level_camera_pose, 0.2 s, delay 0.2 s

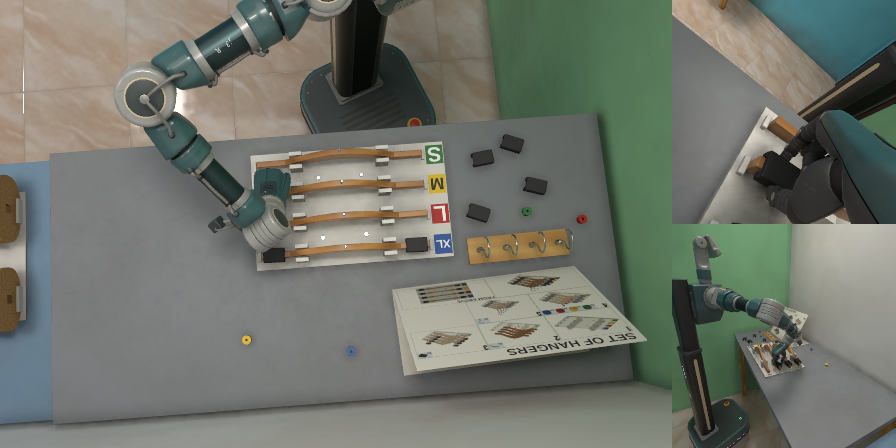R -156 1289 242, 2 100 1, -8 0 100, 13, tips 15 28 124, 15 68 125, 7 45 63, -10 43 56, -22 42 51. Base. Camera 2119, 0 99 13, 100 1 0
R461822310502600501492500600013t500500500i500500500m500500500r500500500l500500500 B500500500

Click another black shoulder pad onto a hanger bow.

R461824311502600501492500600015t500498500i500501500m499500500
